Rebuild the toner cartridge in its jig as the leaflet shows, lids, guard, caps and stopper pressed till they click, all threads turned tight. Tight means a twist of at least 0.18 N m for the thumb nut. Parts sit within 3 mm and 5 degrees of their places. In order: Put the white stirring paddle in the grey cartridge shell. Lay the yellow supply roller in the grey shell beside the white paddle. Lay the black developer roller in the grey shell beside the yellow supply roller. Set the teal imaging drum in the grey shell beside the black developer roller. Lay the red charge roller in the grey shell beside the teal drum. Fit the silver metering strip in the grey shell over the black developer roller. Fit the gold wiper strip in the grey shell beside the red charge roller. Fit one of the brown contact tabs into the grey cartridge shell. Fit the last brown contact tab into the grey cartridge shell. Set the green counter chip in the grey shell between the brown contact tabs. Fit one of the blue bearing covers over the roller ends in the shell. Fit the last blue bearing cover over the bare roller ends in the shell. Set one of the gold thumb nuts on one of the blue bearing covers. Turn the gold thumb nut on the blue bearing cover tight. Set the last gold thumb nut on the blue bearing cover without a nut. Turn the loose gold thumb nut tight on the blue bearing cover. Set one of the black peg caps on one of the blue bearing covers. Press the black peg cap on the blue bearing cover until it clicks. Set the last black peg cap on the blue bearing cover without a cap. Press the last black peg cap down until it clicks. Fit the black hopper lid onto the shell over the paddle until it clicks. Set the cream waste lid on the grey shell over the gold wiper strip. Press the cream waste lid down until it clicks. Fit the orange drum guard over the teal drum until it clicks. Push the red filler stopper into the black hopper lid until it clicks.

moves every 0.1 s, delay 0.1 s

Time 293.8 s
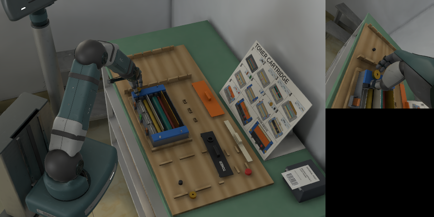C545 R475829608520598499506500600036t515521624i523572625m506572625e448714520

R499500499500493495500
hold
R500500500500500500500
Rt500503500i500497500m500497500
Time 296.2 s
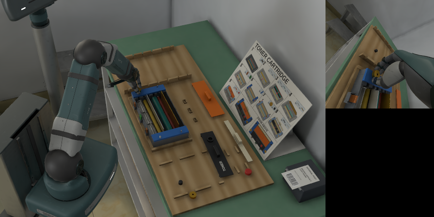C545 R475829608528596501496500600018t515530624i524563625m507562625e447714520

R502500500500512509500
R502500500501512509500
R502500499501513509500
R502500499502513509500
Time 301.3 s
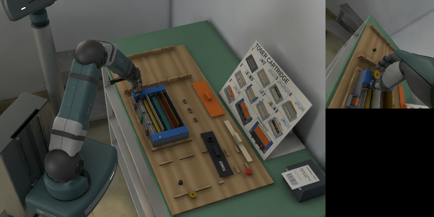C545 R475829608521598499504500600036t515521624i524572626m506572625e447714520

hold
R500500500500500500500
Ri500499500
Rt500508499i500495499m500497499
Rt500503500i500497500m500497500
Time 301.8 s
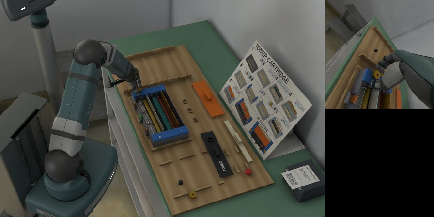C545 R475829608528596501496500600036t515521624i524572626m506572625e447714520

Rt501510498i499495499m500495499
Rt500502500i500496500m500497500
Rt500502500i500496500m500496500
Rt500496501i501497501m500497501
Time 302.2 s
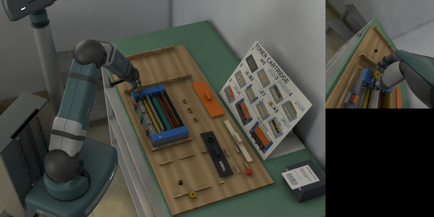C545 R475829607528596501496500600024t515527624i523566625m506568624e447714520

Ri500496501m500496501
Ri500495500m500496500
Ri500499499m500495500
Rt500501500i500497499m500499500
Rt501513498i499491498m500495498
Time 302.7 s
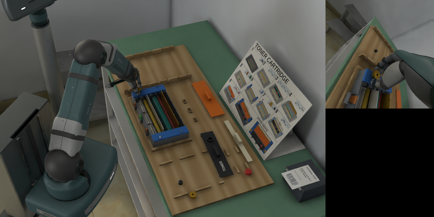C545 R475829608528596501496500600024t515524624i524563626m506563626e447714520

Rt502523493i498486496m499490495
Rt503529490i497483494m499486494
Rt503527490m499487494
Rt503525491i497483494
Rt504526491
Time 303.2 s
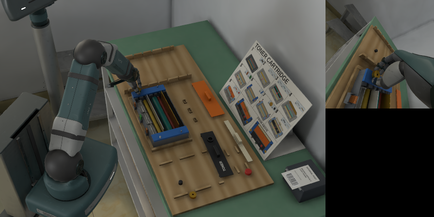C545 R475829608528596501496500600017t514529624i525561626m506561625e447714520

Rt504523492i497484494m500489495
Rt504526490i496483493m500488494
Rt504528489i496482493m499487494
hold
Rt505528489
Rt505525491i496484494m500489495
R500499499500501501500t505528489i496482493m500487494
R501499499500505504500
R502499499500509507500
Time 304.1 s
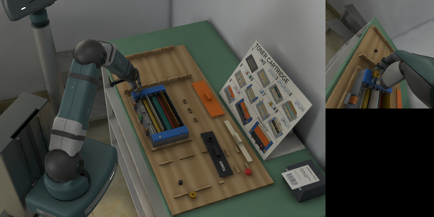C545 R475829608526596501497500600017t514529624i525561626m506561625e447714520

R502499500500512509500
R502499499501513509500
R503499499501513509500
R503499499501513509500
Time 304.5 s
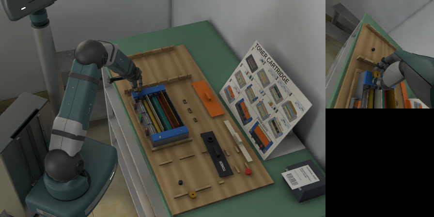C545 R475829608513599498515500599017t513528624i526560625m506562625e448714520

R503499499502513509500t508529489
R503500498503514509500
R503500498503514509500
R503500498503514509500
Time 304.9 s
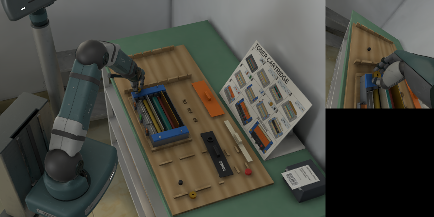C545 R475829608500600500533500594016t514529624i525558625m506562625e449714520

R503500497504513509500
R503500497505513508500
R503500498505513508500
R503500498505513508500
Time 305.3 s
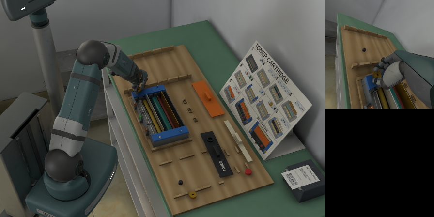C545 R475829608489599506549500587015t513530624i526558625m506562625e449714520

R503500497505513508500
R502500497505512507500t511527490
R502500498504507504500
R502500498501503502500
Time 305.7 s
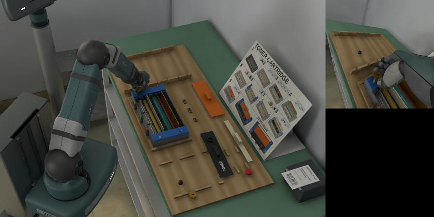C545 R475829608480596517564500577015t511530623i526558625m506563625e450714519

Rt514527489i494484493m500484493
hold
R500500499500500500500
hold
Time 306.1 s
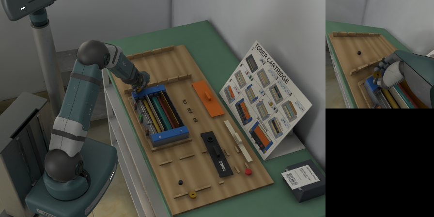C545 R475829608479596518565500576016t511530623i524559626m507563625e450714519

R501500499
Rt514528489
Rt513524491i497485494m499486494
Rt505510498i499494498m499494498
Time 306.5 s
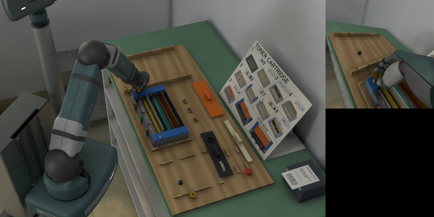C545 R475829608479596517564500576016t513529624i524559626m506563625e450714519

Rt499500500i500501500m500501500
Rt499497500i499503500m501503500
Rt500496500i500505500m501504500
Rt502490500i499513499m500511500
Rt503492500i500514499m500511500
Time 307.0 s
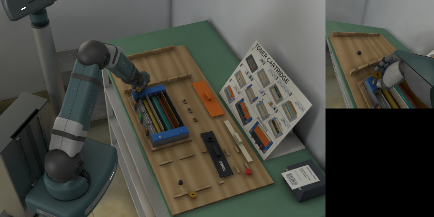C545 R476829608479596517565500576023t511527624i524564626m507566625e450714519

Rt503496500i499508499m499510500
Ri500501500m499506500
hold
hold
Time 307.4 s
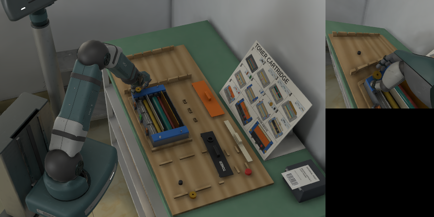C545 R476829608479596518565500576041t515520624i524574625m506578625e450714519

R501500499498496497500t500501500i500498500m500500501
R501500499496491494500m501497500
R500499500495489492500m501496500
R499499501495488492500t500501501m500495500
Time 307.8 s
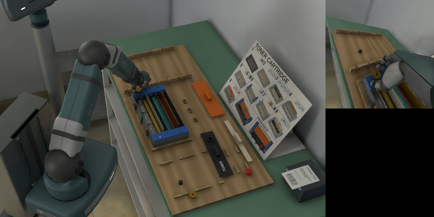C545 R476829607484598512558500581039t515521624i524572625m506577625e450714519

R499500501495487492500t500501500i500499500m500499500
R498500501495487492500t501509499i499495499m500497499
R498499501496487492500t500503500i500499500m500498500
R498499500496487492500t500498500i500502500
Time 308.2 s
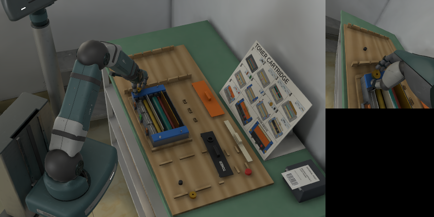C545 R476829607494600503542500591031t515525624i523570625m507573625e450714520

R498500500497487492500t500495501
R498500500497487491500
R498500500498487491500
R498500500498487491500
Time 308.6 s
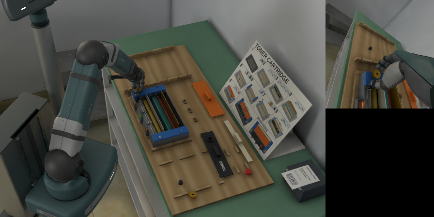C545 R476829607506600499525500597036t515521624i524572625m507572625e449714520

R498500500498487491500
R498500500499488491500
R498500500500488491500
R498500499500489491500
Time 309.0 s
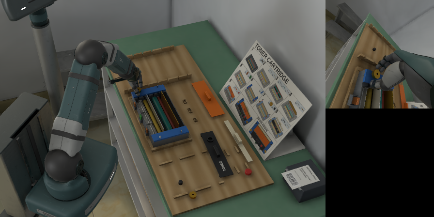C545 R476829607521598499504500600036t515521625i524573625m507572625e448714520

R499500499500493495500
hold
R500500500500500500500
Rt500503500i500497500m500497500
Rt500509499i500498500
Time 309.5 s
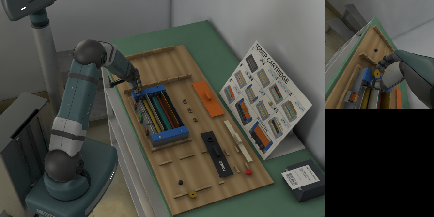C545 R476829607528596501496500600036t515521625i524573625m507572625e447714520

Rt500503500i500497500
Rt500509498i500497500m500496499
Rt500503500i500496500m500495500
Rt500503500i500496500
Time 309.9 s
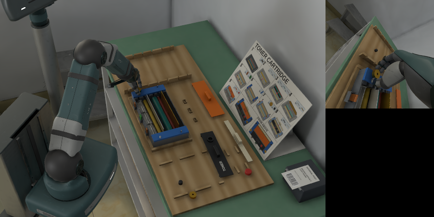C545 R476829607528596501496500600024t515529624i524569625m506567625e447714520

Rt500496501i500496501m500496501
Ri500501500m500496500
Rt500504499i500499499m500498499
Rt501517496i499493498m499494497
Rt503527490i498488496m499489494
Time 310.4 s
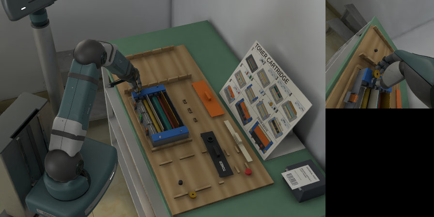C545 R476829607528596501496500600021t515529624i524566625m506564625e447714520

Rt502520493i499490497m500491496
Rt502518494m500491496
hold
Rt503519493i498490497m499490496
Rt503520493
Rt503521493i498489497
Rm500490496
Rt503522492
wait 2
R501499500500505504500
R501499500500510508500
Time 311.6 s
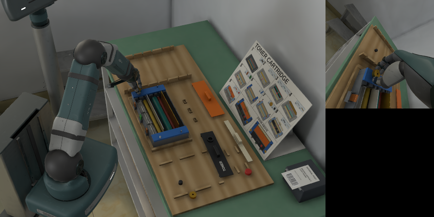C545 R476829607528596501496500600017t514531624i523565625m506563625e447714520

R502499500501512509500t504524491i498487496m500488495
R502499500501512509500t506527490i498487496m499487495
R502499500501513509500t507527489
R503499499502513509500
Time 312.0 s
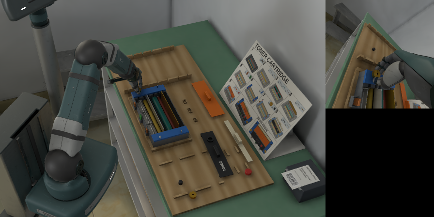C545 R476829607515599498512500599017t512531624i524564625m506563625e448714520

R503499499502513509500t509527489
R503499499502514509500
R503499499503514509500
R503499499504514509500t511526490i497487495
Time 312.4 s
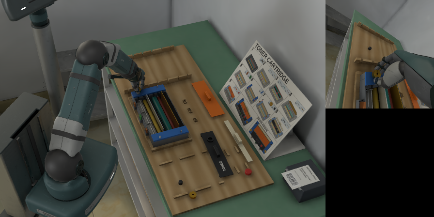C545 R476829607501600499531500595015t510532623i524564625m505562624e449714520

R503499499504513508500
R503499498504513508500t514526490i497486495
R503499498505513508500
R503499498505513508500
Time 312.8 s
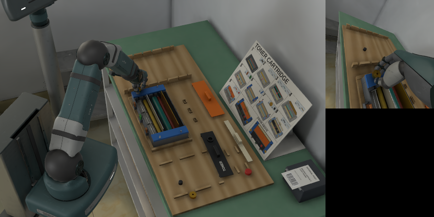C545 R476829607491599505547500589015t508533623i524564625m505562624e450714520

R503500498505513508500t516526489
R503500498505512507500
R501500498504507504500
hold
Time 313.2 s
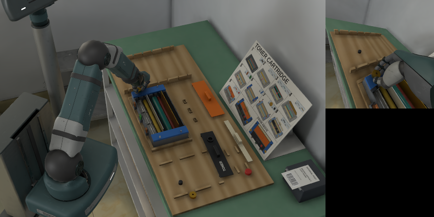C545 R476829607480597516564500577015t513532623i524564625m505561624e450714519

hold
R500500500
hold
Rt512526489i497484494m500490495
hold
Rt511522491i497486495m500491496
Rt505510498i499494499m500496499
Rt500499500i500501500m500501500
Rt500498500i501503500m500503500
Rt501496500i500505500m500504500
Rt502490500i500510500m500510500
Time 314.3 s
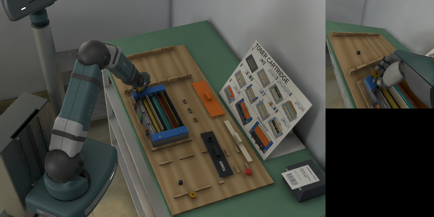C545 R476829607479596518565500576019t512530624i524567625m505563624e450713519

Rt503489501i500506500m501510501
Rt502493501i500502500m501507501
hold
Rm501502501
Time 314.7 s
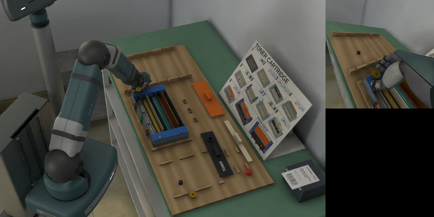C545 R476829607479596518565500576037t514521624i524574625m506572625e450713519

Rt500501500
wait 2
R499500502497495497500t500501500i500499500m500501500
R498500504495491494500m500500501
R498500504495489493500m500499500
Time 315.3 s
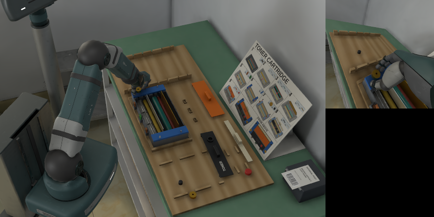C545 R476829607481597516563500578037t515520625i524573625m507573625e450714519

R498500502495488492500
R498500501495487492500
R498499501495487492500
R498499501496487492500
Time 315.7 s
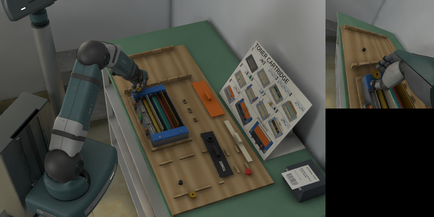C545 R476829608491600505546500589036t515521625i524572625m507572625e450714520

R498499501497487492500
R498500500497487492500
R498500500497487491500
R498500500498487491500
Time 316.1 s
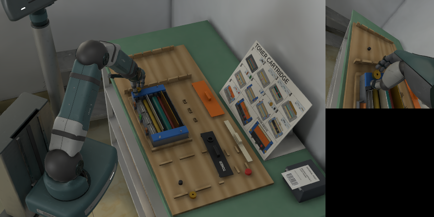C545 R476829608504600499528500596036t515521625i524572625m507572625e449715520

R498499500498487491500
R498500500499488491500
R498500500499488491500
R498500500499488491500
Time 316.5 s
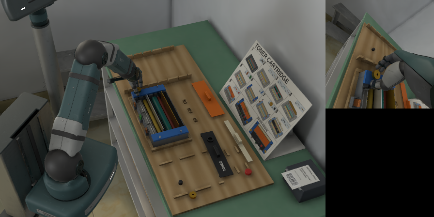C545 R475829608518598499509500600036t515521625i524572625m507572625e448714520

R498500499500489491500
R499500499500493495500
hold
R500500500500500500500
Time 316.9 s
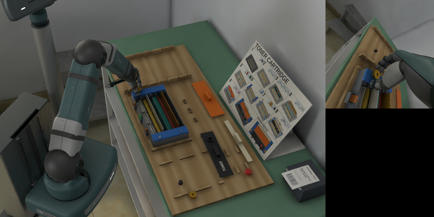C545 R475829608527596501496500600036t515521625i524572625m507572625e447714520

Rt500501500
Rt501508499i500496499m499496499
Rt500503500i500497500m500497500
Rt501509498i499495499m500495499
Rt499503500i500497500m500496500
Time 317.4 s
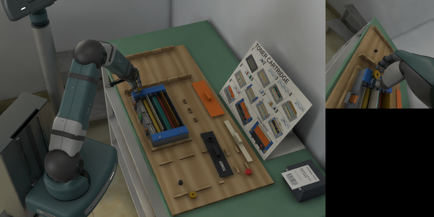C545 R475829608527596501496500600029t516526624i524569625m506569625e447714520

Ri500496500m500496500
Rt500496501m500496501
Ri500497500m500496500
Ri500496500m500495500
Rt500499500m500497500
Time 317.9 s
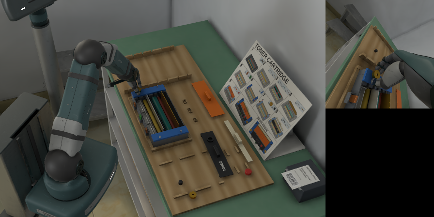C545 R475829608527596501496500600024t515525625i524565625m506563625e447714520

Rt500512497i499497499m500496498
Rt502523493i499492497m499491495
Rt503530489i498488495m499487493
Rt503527490i498487495
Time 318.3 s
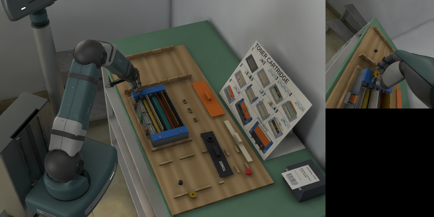C545 R475829608527596501496500600019t515529624i523563625m506562625e447714520

Rm499487494
hold
hold
Rt504526490
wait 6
R501498500500505504500
R502498500500510508500
R503498500501512509500
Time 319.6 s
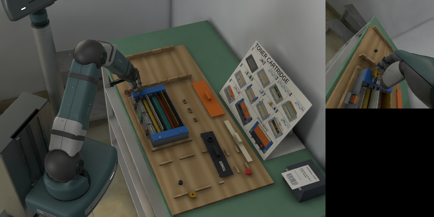C545 R475829608525597500499500600017t514530623i523563625m505561624e447714520

R503498499501512509500
R502498499501513509500
R502498499502513509500t508526490i498487496
R503498499502513509500
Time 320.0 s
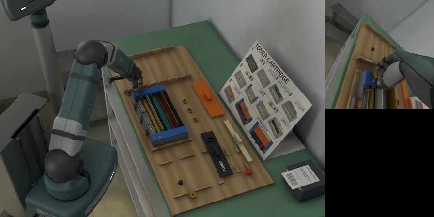C545 R475829608512599498517500599017t511530623i523562624m505562624e448714520

R503499499503514509500
R503499499503514509500
R503499498503514509500t511527490
R503499499504513509500
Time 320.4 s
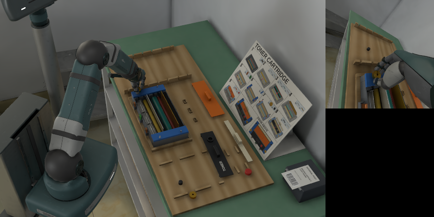C545 R475829608500600501534500594017t510530623i524561625m505562625e449714520

R503499498504513508500
R503499498505513508500
R503499498505513508500
R503500497505512508500
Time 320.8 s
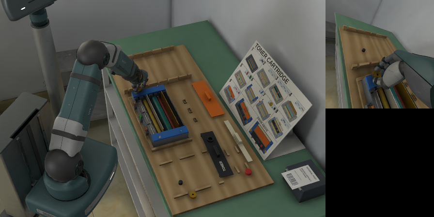C545 R475829608487599509553500585016t513531623i524561625m505562624e450714520

R503500497506511507500
R503500498504507504500t511526490i497487495m501486494
R502500498501503502500
hold
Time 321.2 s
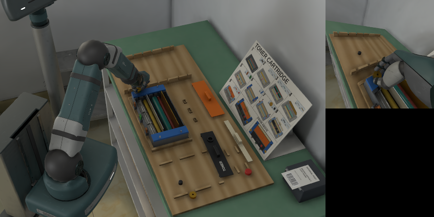C545 R475829608480596518564499576016t511531623i524561625m505563625e450714519

hold
R501499499t512526490
hold
Rt506514496i498493497m499492497
Rt499500500i501500500m499500500
Rt499498500i500502500m500502500
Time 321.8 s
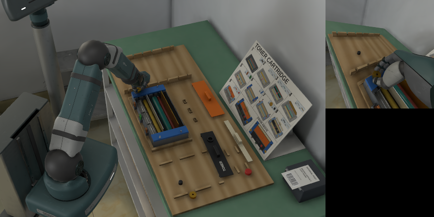C545 R476829608479596518565500576017t513530623i524563625m507563625e450714519

Rt500496500i500504500m500504500
Rt502491500i500509500m501510500
Rt503491500i500509500m500509500
Rt502495500i500505500
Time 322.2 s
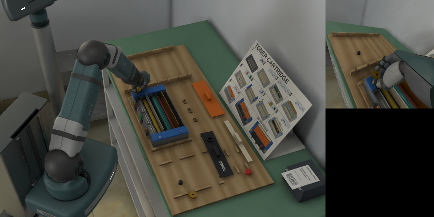C545 R476829608479596518565500576027t512525624i524568625m507568625e450714519

hold
Rt501500500i499500500m499500500
Rt501500501
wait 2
R500501500498495497500t501503500i500499500m500499500
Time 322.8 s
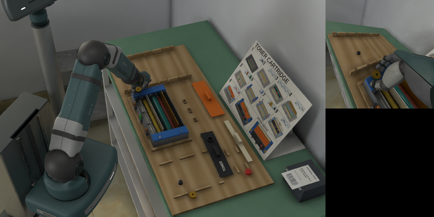C545 R476829607479596518565500576038t515520624i524573625m506573625e450714519

R499502501495491494500t501508499i500497500m500497500
R499501501494489493500t500503499i500499500m500499500
R498501501495488492500t500498500
R498500501495487492500
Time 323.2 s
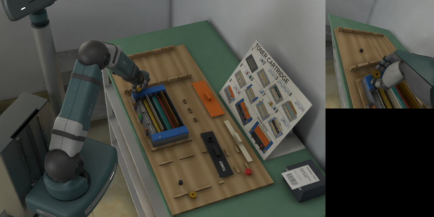C545 R476829607486599509555500584032t515525624i524571625m506572625e450714519

R498500501495487492500
R498500501496487492500
R498500501497487492500
R498499501497487491500
